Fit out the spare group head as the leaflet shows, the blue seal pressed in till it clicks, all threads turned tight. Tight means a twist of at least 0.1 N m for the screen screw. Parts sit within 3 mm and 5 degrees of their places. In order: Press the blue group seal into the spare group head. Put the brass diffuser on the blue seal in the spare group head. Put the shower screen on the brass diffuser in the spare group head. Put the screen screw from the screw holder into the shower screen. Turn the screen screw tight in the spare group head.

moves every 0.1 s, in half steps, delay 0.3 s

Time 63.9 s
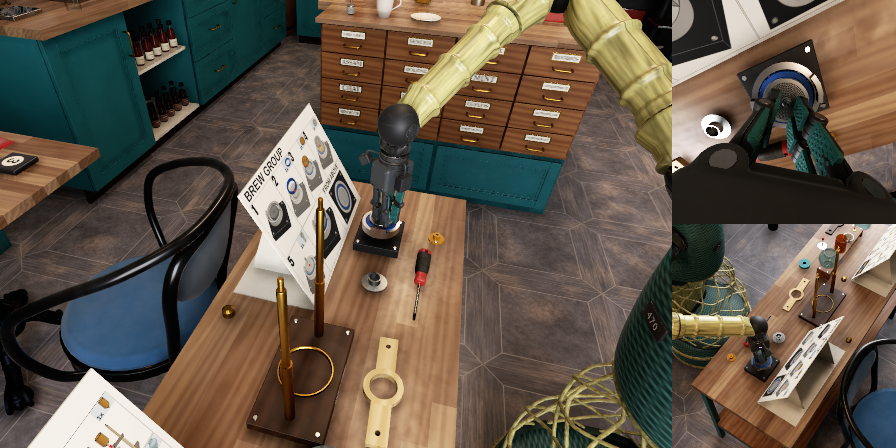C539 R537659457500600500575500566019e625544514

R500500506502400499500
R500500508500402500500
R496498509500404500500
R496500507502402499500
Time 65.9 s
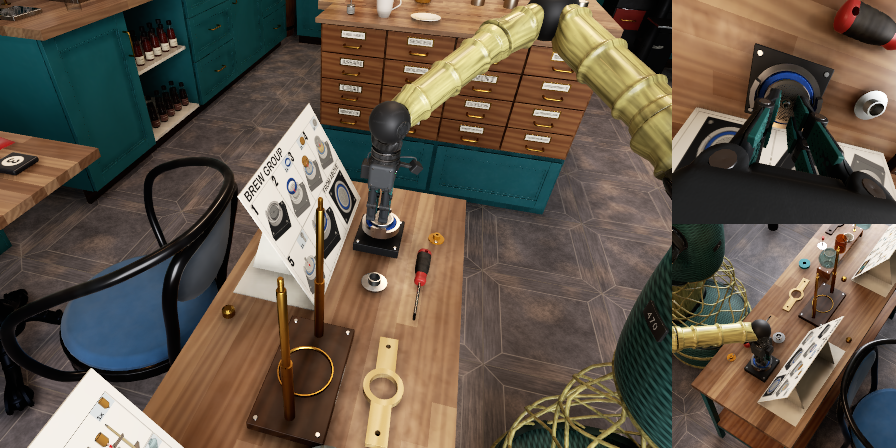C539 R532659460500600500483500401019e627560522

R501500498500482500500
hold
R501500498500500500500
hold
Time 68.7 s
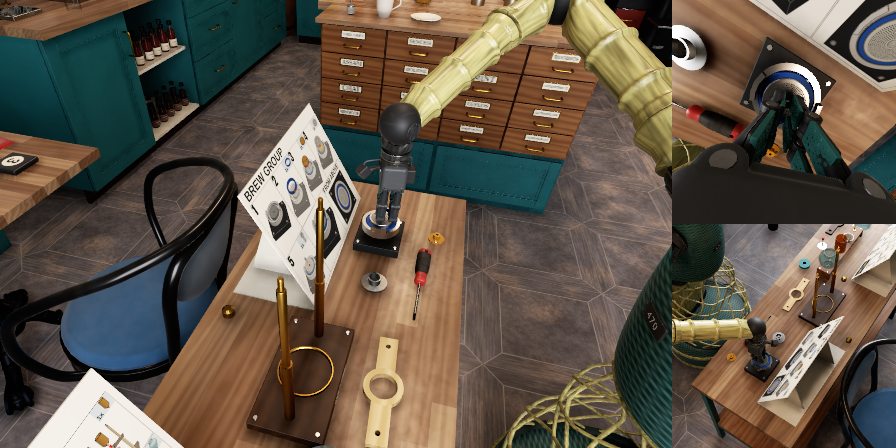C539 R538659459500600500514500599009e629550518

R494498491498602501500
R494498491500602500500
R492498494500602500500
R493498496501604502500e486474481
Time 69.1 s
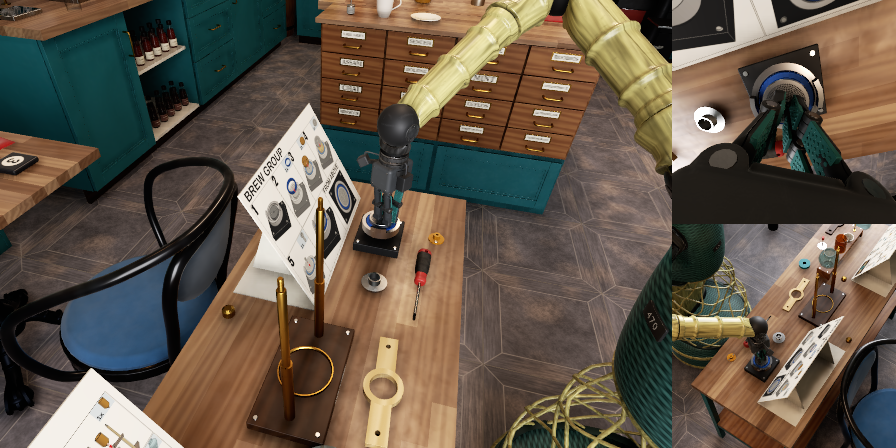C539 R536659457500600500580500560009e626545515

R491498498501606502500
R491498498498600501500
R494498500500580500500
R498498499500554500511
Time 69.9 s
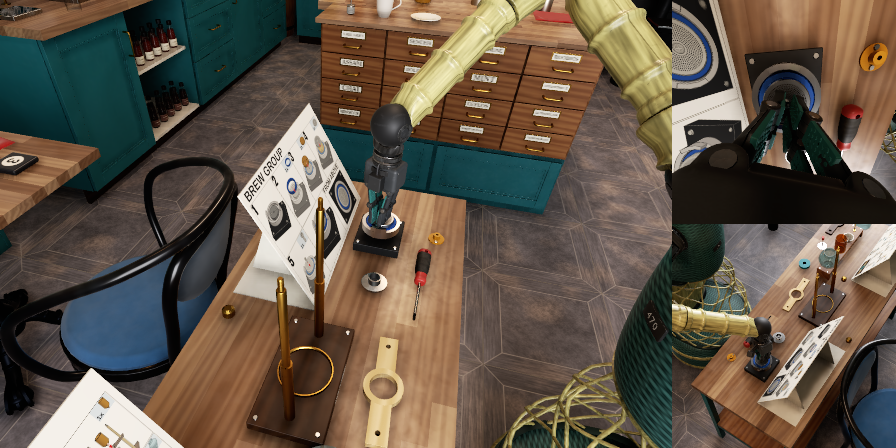C539 R533659457500600500579500439013e620534506

R505500496500442500500
R509498495500406500500
R510498497502394499500
R510500499502394501500
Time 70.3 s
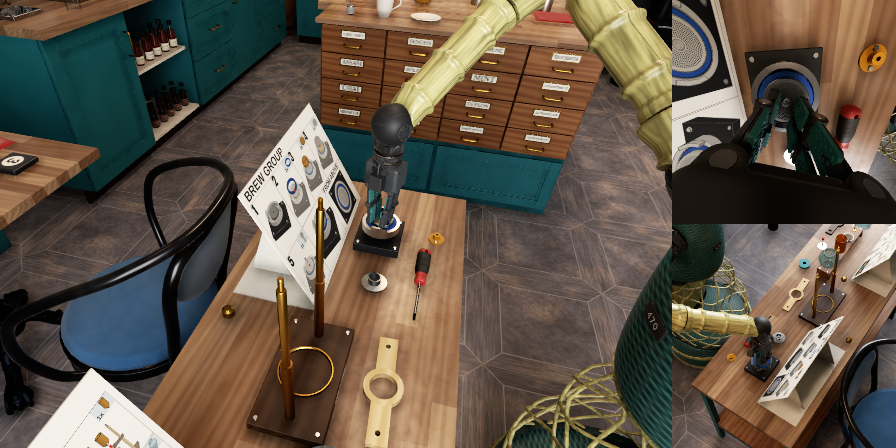C539 R534659457500600500585500448020e620534506

R509500502500396500500
R509498502500396500500e519534524
R508500506502396499500e517534522
R506500507502398499500
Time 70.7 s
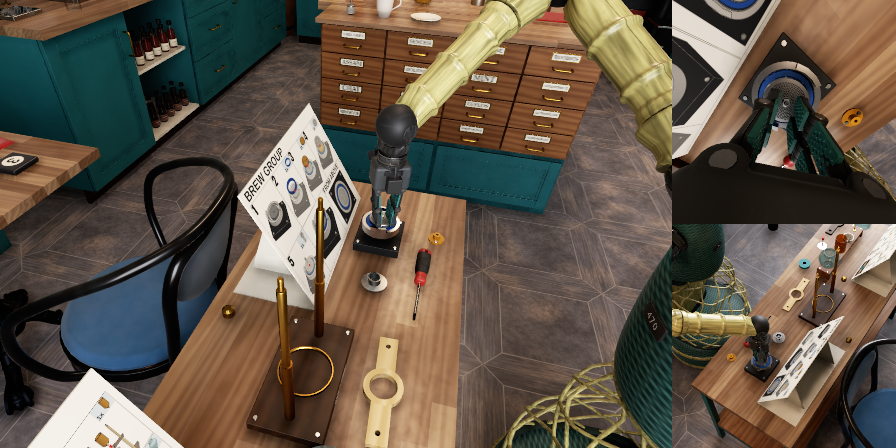C539 R536659456500600500597500523020e623540511

R506500507502398499500
R504500507500398500500
R502500508500400500500
R500500508502402499500
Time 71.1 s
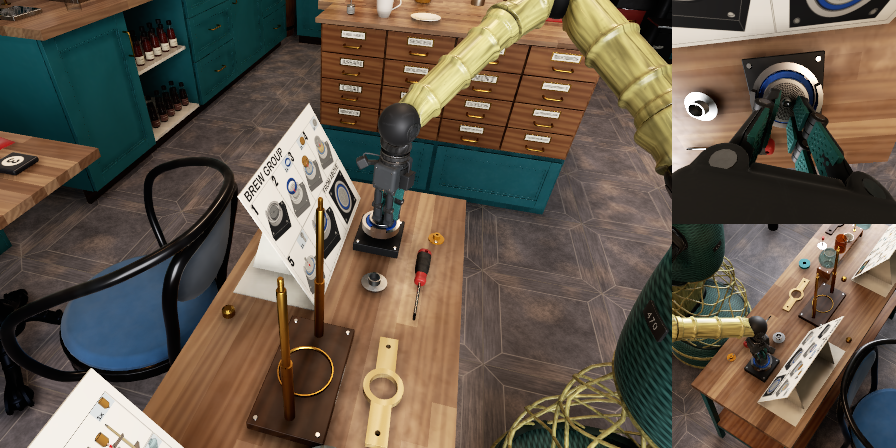C539 R537659458500600500552500585020e627546516

R500498508502402499500
R498498507502402499500
R496500507502402499500e505524511
R493500506500402500500
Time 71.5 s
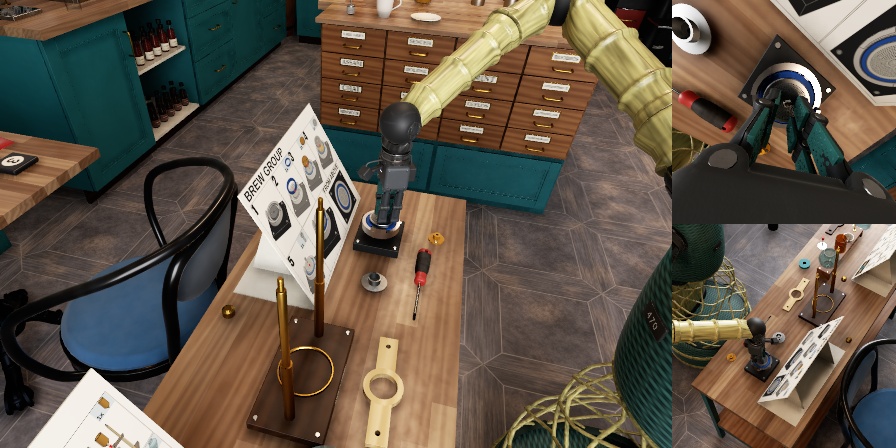C539 R538659460500600500479500598020e629551519

R493500506499402498500
R491498505502402499500
R492500500502400499500
R491500498502398499500
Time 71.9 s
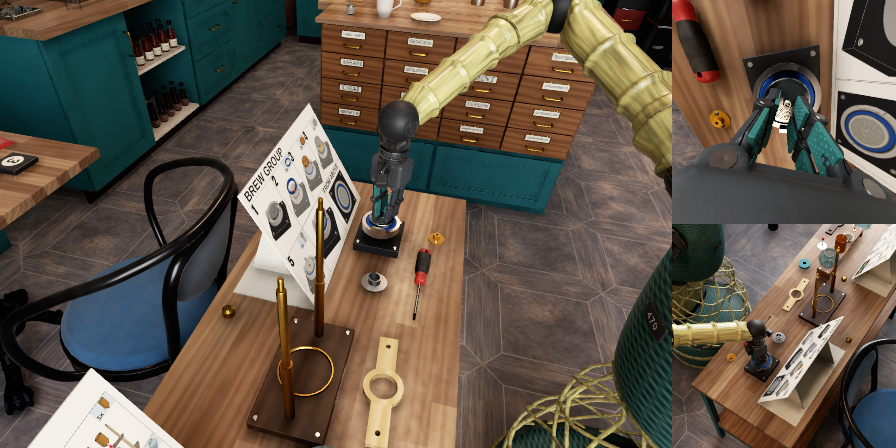C539 R537659461500600500418500558020e631556521

R491498498500398500500
R491500496500398500500
R491500496502396499500
R492498494502396499500
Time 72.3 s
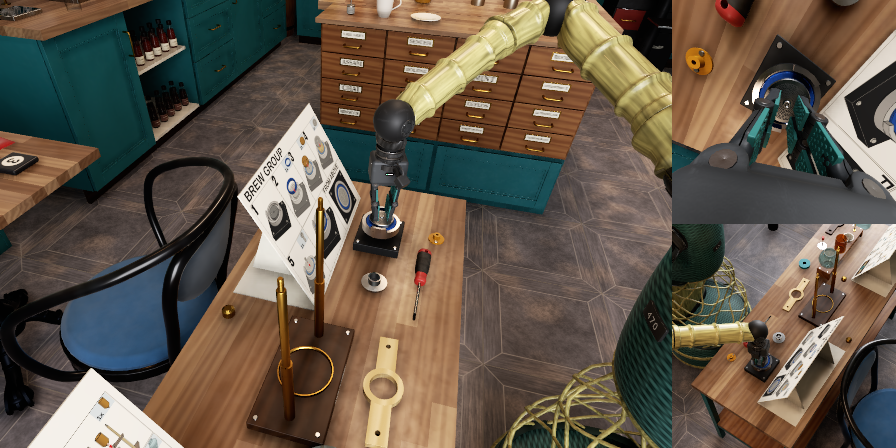C539 R535659462500600500401500486020e629557521

R494500491502398499500
R495502489500400500500
R497500488500398500500e495518504
R499500490500396500500e499514504
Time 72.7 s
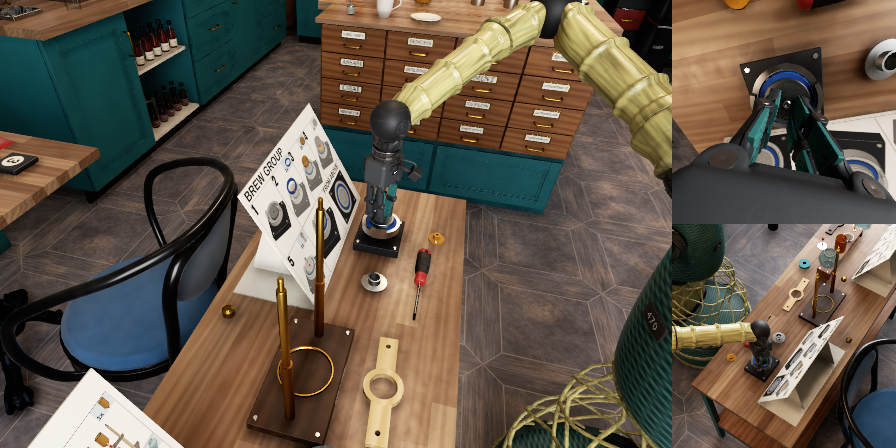C539 R533659461500600500440500420020e628559521

R502500491500408500500e499508502
R502500493502430501480e498506501
R501500496502458501500
R499500498500482500500
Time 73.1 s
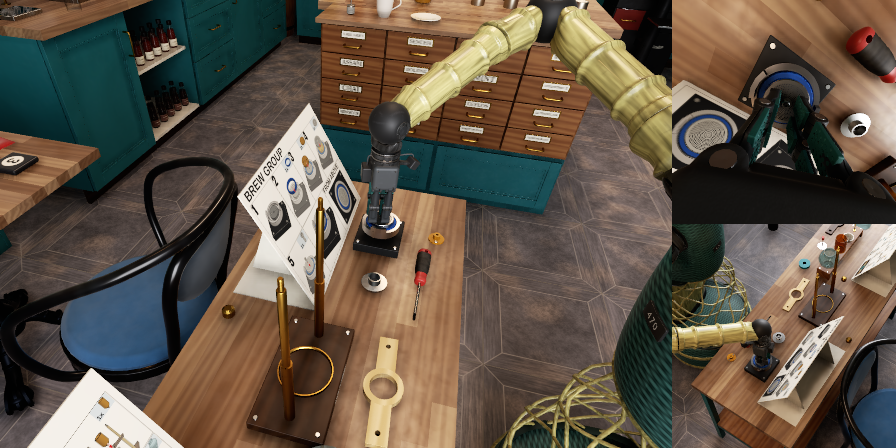C539 R532659459500600500512500401020e627561522

hold
hold
hold
R500500500500522500500
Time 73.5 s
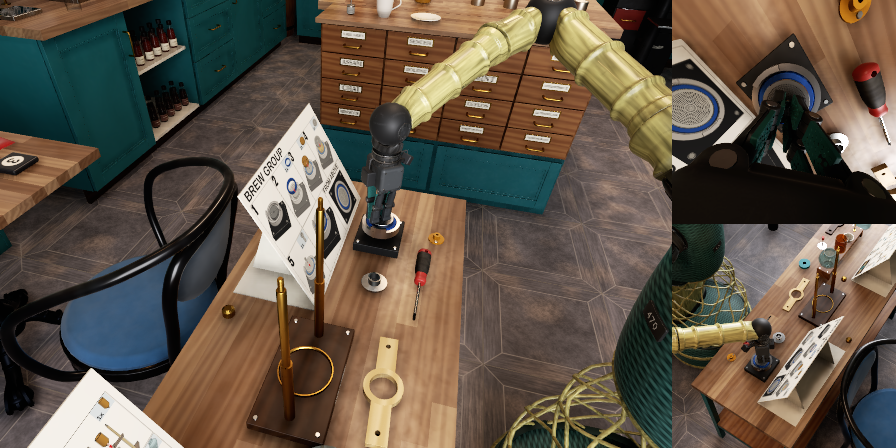C539 R532659458500600500538500408009e626562522

R499500502500546500500
R499500504498568501500
R499500504498584501500
R502500506498592501500
R504500505500592500500
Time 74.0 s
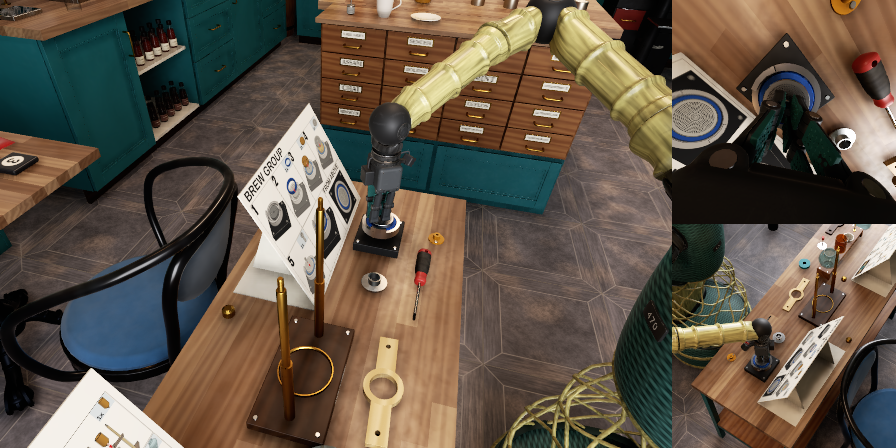C539 R532659459500600500523500403009e626562522

R505500505500592500500
R505500505498592501500
R507500504498590501500
R507498502500590500500
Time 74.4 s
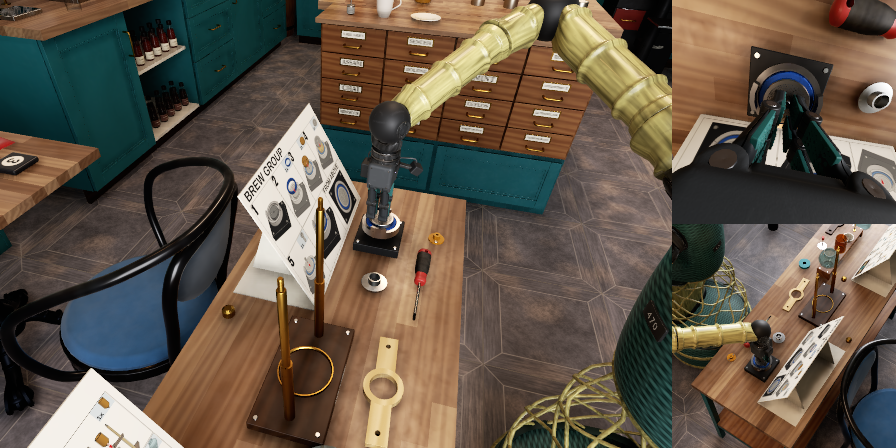C539 R532659460500600500458500409009e627560521

R509498502500592500500e506496500
R508498500500590500500
R510498499498590501500
R510498497498592501500
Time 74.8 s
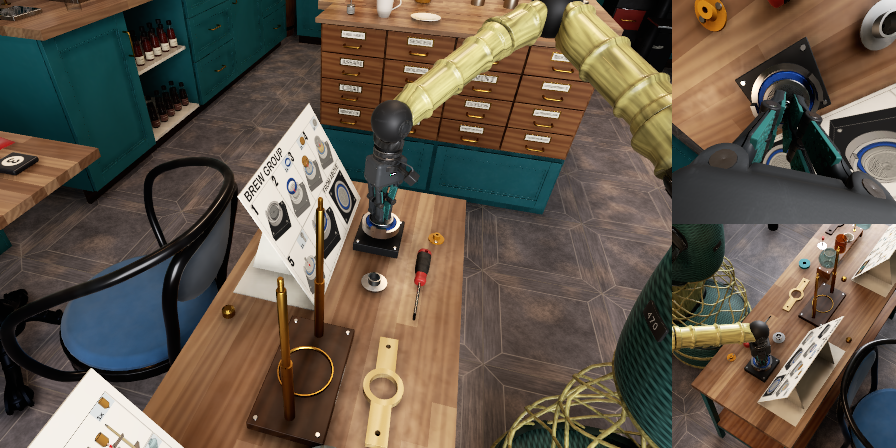C539 R534659462500600500410500457009e629558521

R509498495498592501500
R509498494498592501500
R508500492498592501500
R508502492498592499500
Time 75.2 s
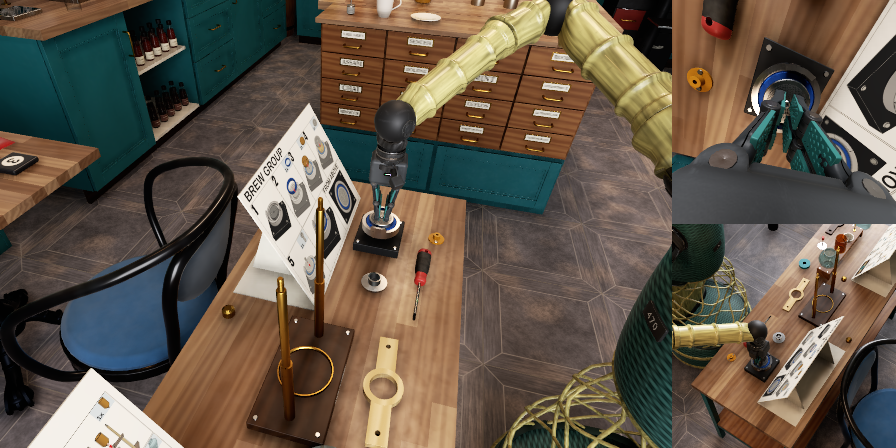C539 R535659462500600500403500525009e630557521

R506502490498592499500
R506502490498592501500e496492495
R505502488498592501500e494490493
R503502489498592501500e492488492
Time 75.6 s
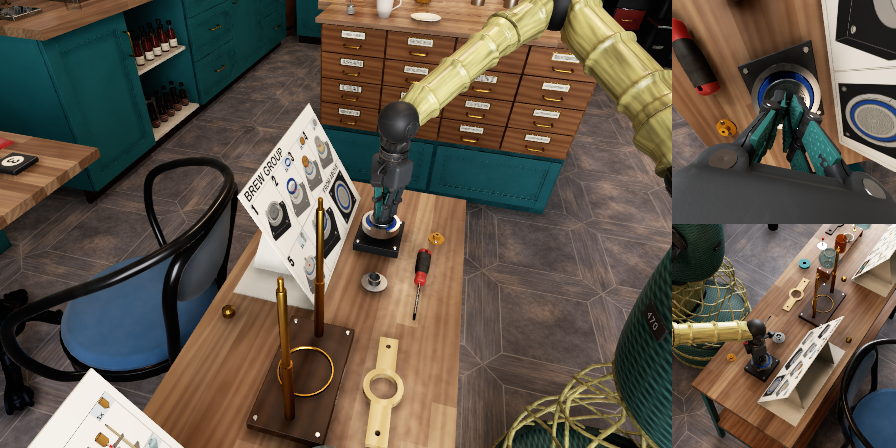C539 R537659461500600500442500581009e630553520

R501502487498592501500
R499502488498592501500
R499502488498592501500
R497502488498592501500
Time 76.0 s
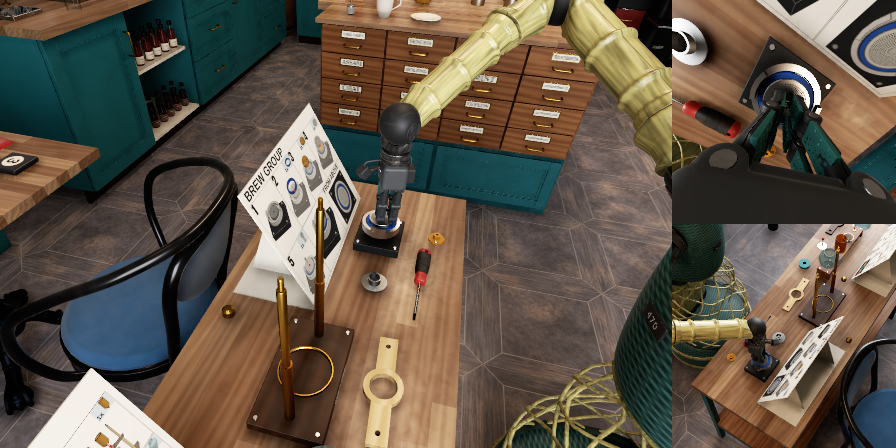C539 R537659459500600501508499600009e628550518

R495502489499592502500
R495502491499592502500
R494502491499592502500
R494502493498588501500
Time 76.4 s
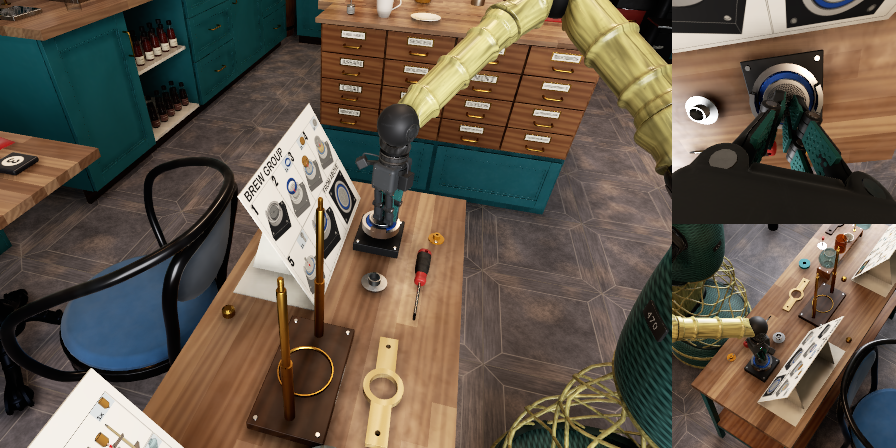C539 R537659458501600500570499572009e626546515

R494502493498566501500
R496502495500542500500e492494494
R498502494500532500500
R498502494501530502500
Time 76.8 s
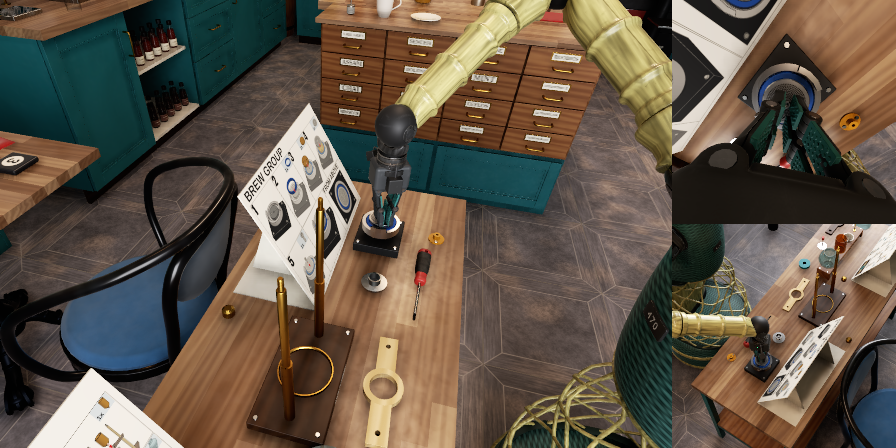C539 R535659457500600500599500511009e623540512

R498502494501530502500
R498502494500532500500
R499500498500496500500
hold
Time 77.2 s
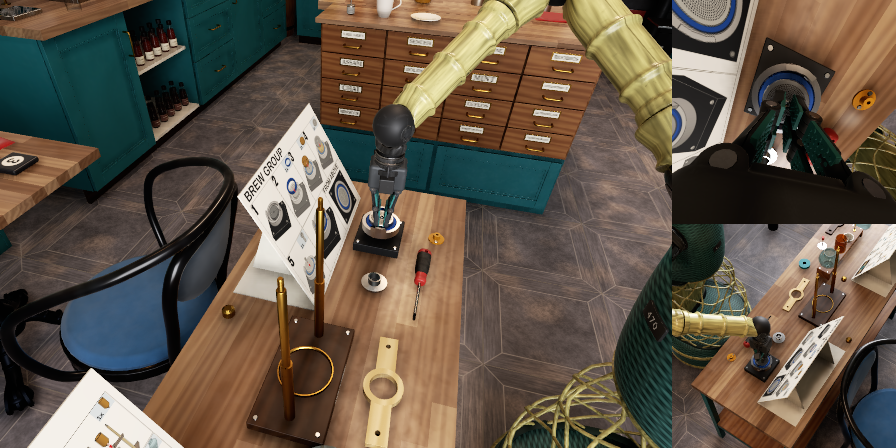C539 R534659457500600500599500483009e622539510

hold
hold
hold
R499502496500510500500
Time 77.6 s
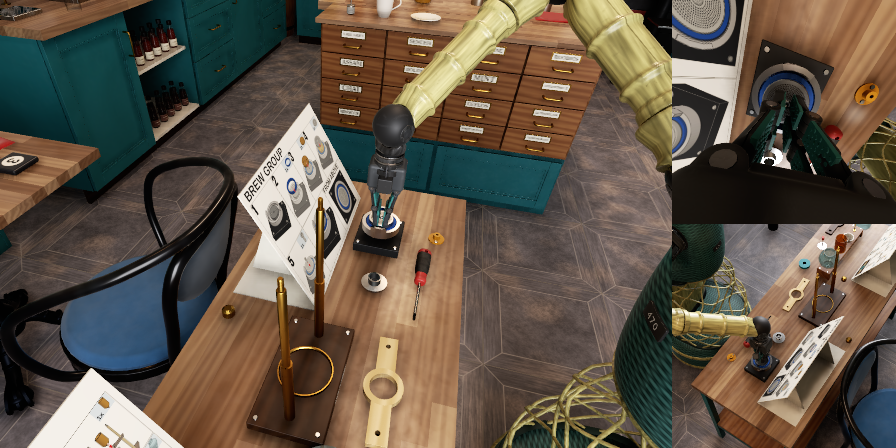C539 R534659457500600500598500478009e621538510

R497504497498524501500
R497504497499540502500
R495504497499550502500
R497504497500544500500
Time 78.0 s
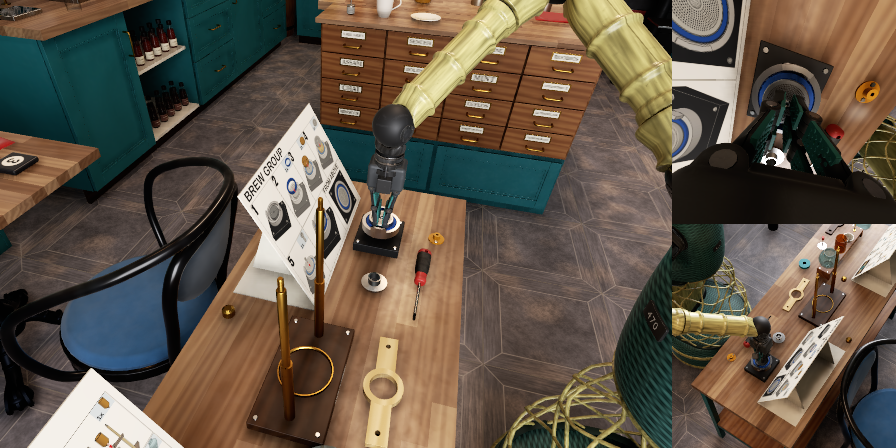C539 R534659457500600500596500473009e621538509

R497504497500532500500
R499504496500518500500
hold
hold
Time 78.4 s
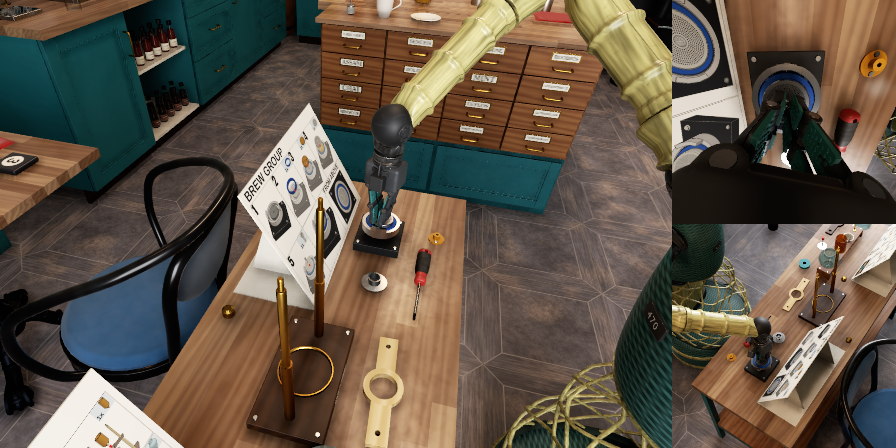C539 R533659457500600500583500444009e620535507

R499500498500500500500
hold
hold
hold
R499500498500500500500
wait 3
R500500500500500500511
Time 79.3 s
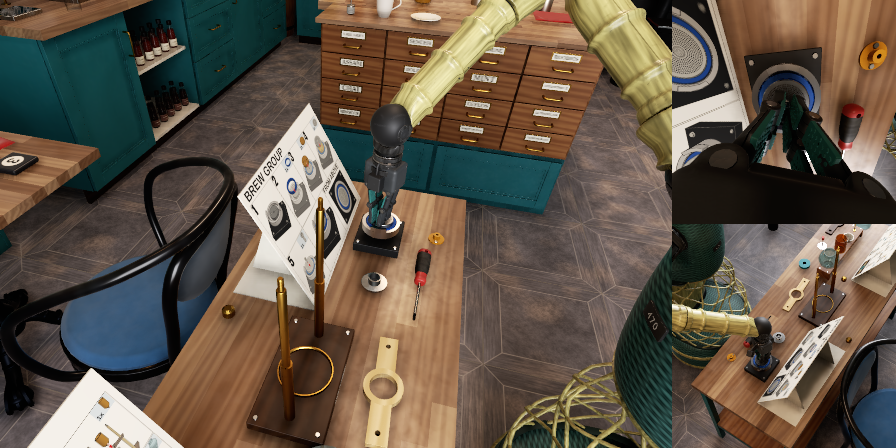C539 R533659457500600501579500439009e619534506

hold
hold
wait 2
R503502495500476500500
R506502492500440500500
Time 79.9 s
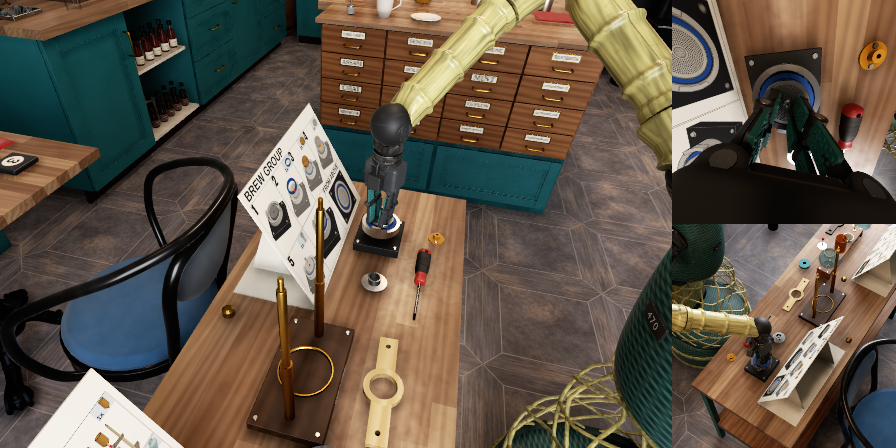C539 R533659458500600500579500439020e619534506

R509502494500418500500
R510502497500412500500
R508502500502420499500
R508502500502434499480
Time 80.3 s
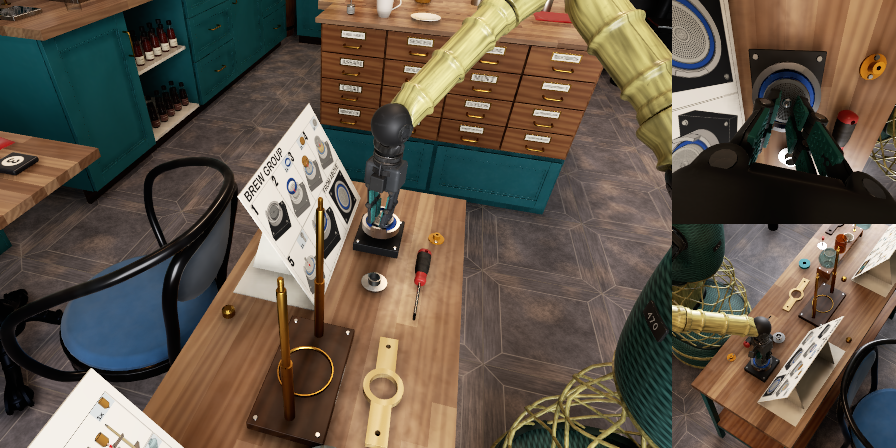C539 R534659457500600500590500457019e620536508

R506502498500456500500
R502502499500482500500
hold
hold
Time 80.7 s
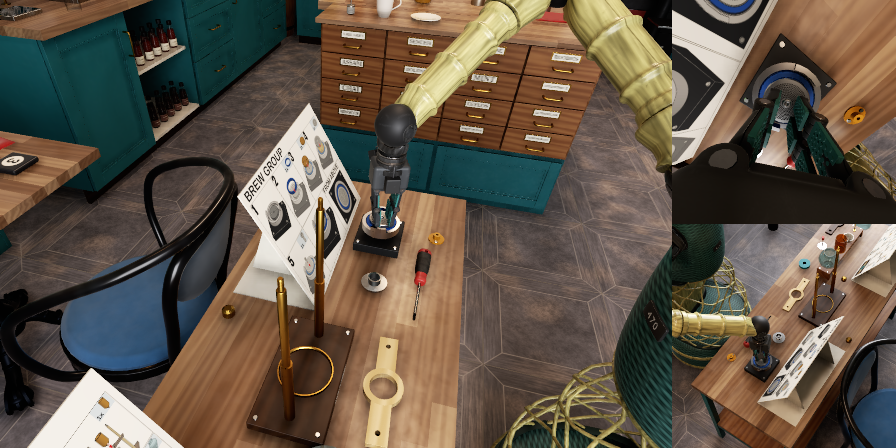C539 R535659457500600500599500514015e623540512

R500500500
hold
hold
R500502500500512500500
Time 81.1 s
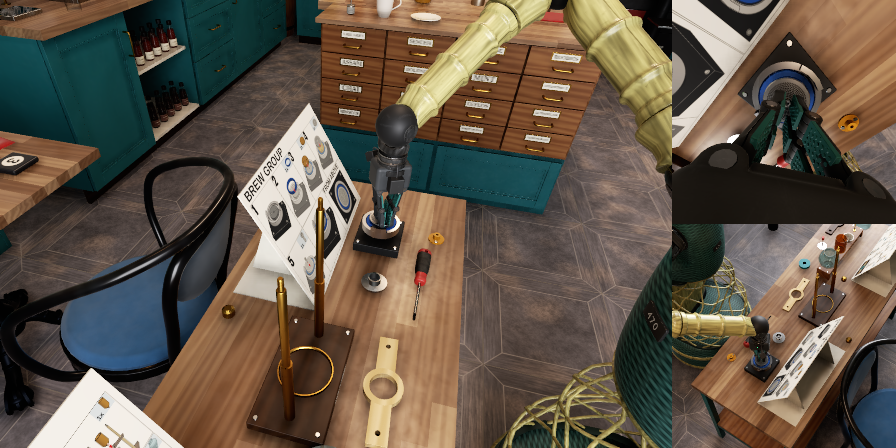C539 R536659456500600500597500523009e623541512

R498504499500526500500
R496504499500548500500e492494494
R494504500500568500500
R494504502498576501500
R494504502498574501500
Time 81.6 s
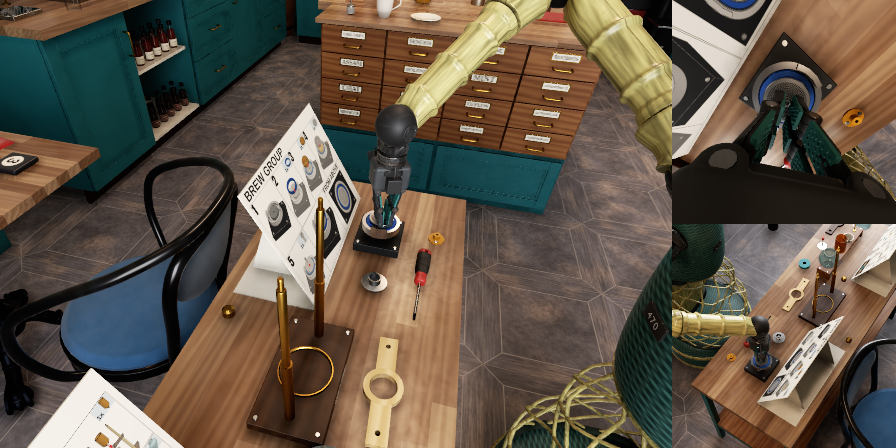C539 R535659456500600500600500509009e623540512

R496504501500556500500
R498504501500536500500
R500504500500520500500
hold
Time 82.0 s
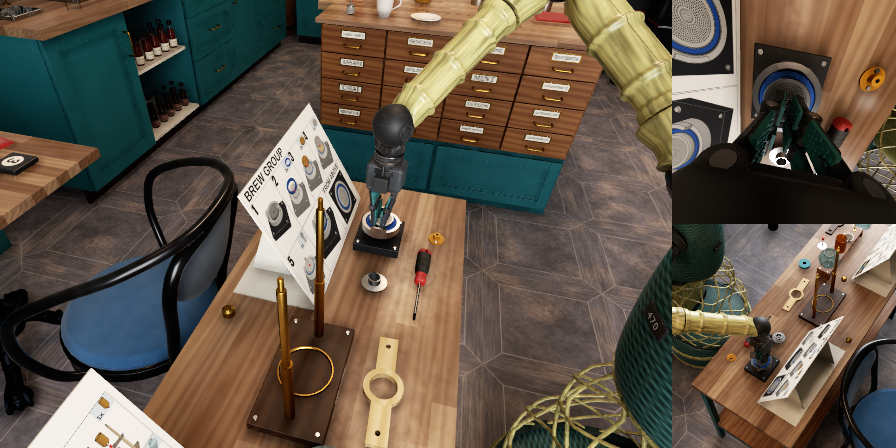C539 R534659457500600500591500458009e621537509

hold
R502504499500510500500
R500504500500520500500
R500504500500522500500
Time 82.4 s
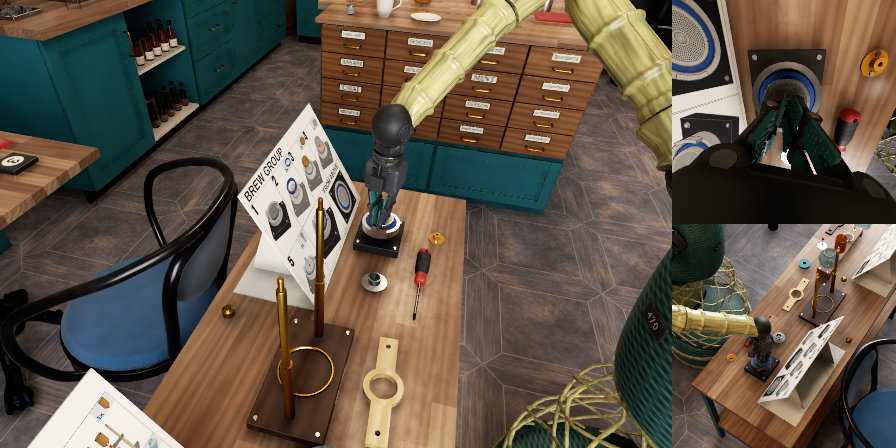C539 R533659457500600500585500447009e620535507

R500504500500524500500
R500504500500524500500
R500504500498522501500
R502504499498514501500
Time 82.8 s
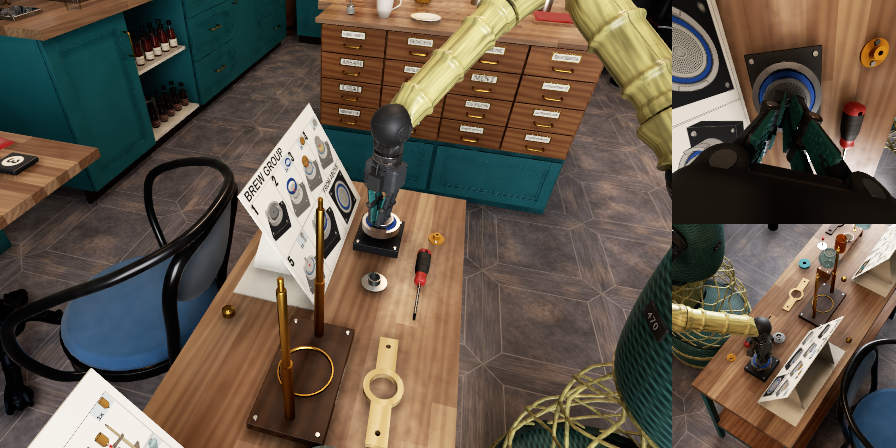C539 R533659457500600500577500436009e619534506

hold
hold
R500500500500500500500
hold
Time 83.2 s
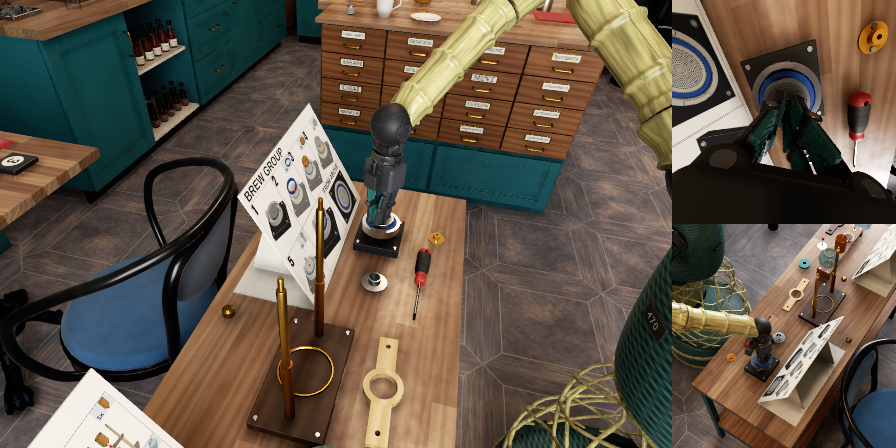C539 R533659457499600500569500427009e619532505

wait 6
R500500500500500500511
hold
hold
hold
hold
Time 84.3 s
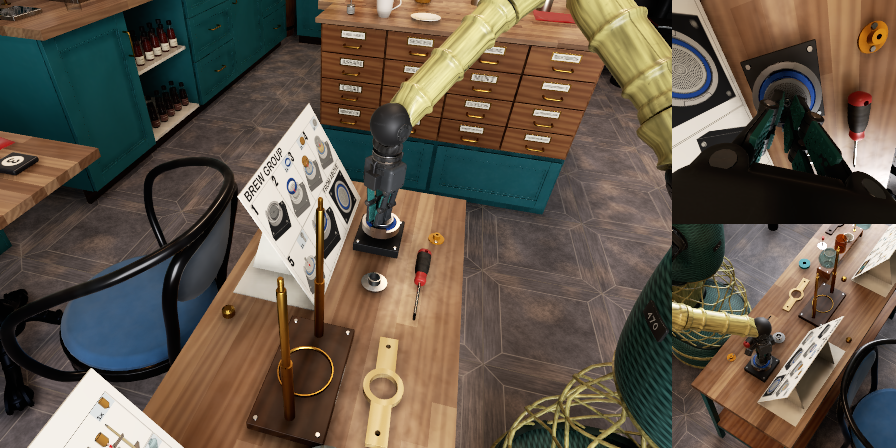C539 R533659458499600500568500427019e619532505

R503500497502472499500
R509500494502430499500
R511500493502402499500
R511500495502394499500
R510500499502392499500
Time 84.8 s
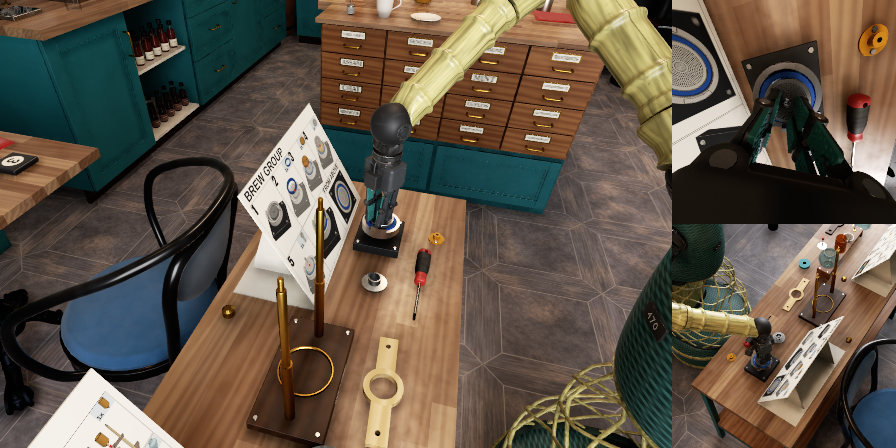C539 R533659457500600500574500433020e619533506

R509500502500392500500e520538528
R511500501502396499500e519536526
R509500504502398499500
R507500504502398499500
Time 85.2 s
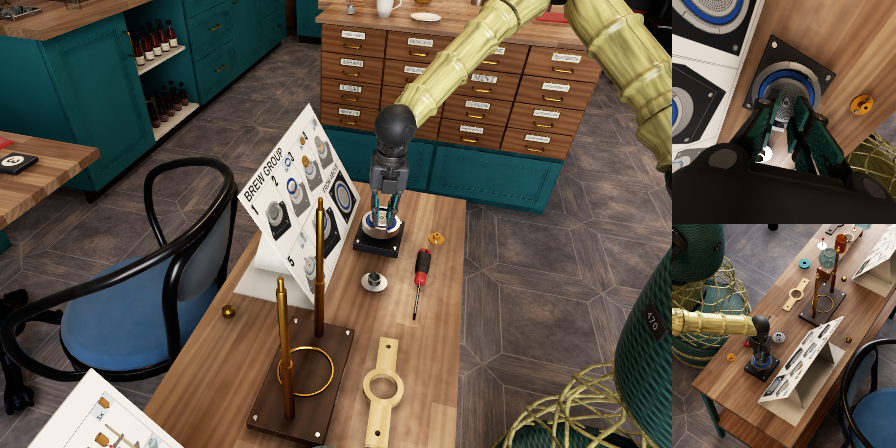C539 R535659457500600500600500504020e623539511

R506500507502398499500
R504498507502398499500
R504498507501398498500
R502500508501398498500e514538521
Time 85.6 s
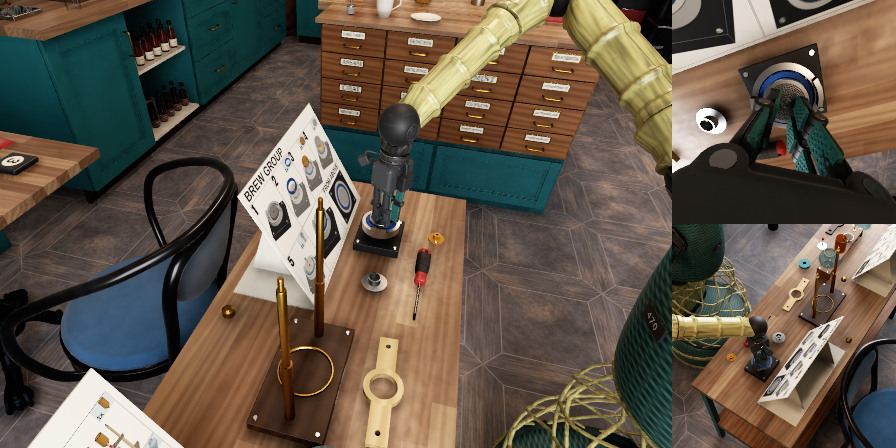C539 R537659457500600500568500573020e627546516

R498500509500398500500e515544523
R499500511500400500500e510530514
R496500507502400499500e504518507
R493500504502398499500
